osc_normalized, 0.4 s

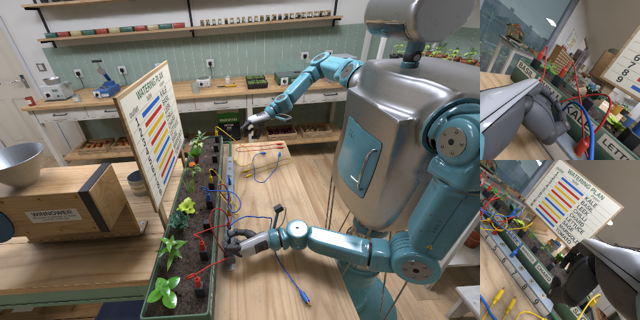R 444 -329 172, 43 14 -89, 85 26 45, 12, tips 18 28 106, 17 66 108, 6 43 74. L 545 119 62, 81 -54 -21, -57 -82 -7, 0, tips 19 -38 106, 19 -54 108, 7 -44 63. Base. Camera 474 596 652, 1 -84 -54, -100 3 -7

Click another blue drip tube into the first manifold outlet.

[0.000, 0.000, 0.000, 0.000, 0.000, 0.000, 0.76, 0.000, 0.000, 0.000, 0.000, 0.000, 0.000, 0.000, 0.000, 0.000, 0.003, -0.001, 0.030, 0.000, 0.000, 0.000, 0.99, -0.009, 0.022, 0.028, -0.007, -0.016, 0.027, 0.000, -0.006, -0.013, 0.000, 0.000, 0.000]
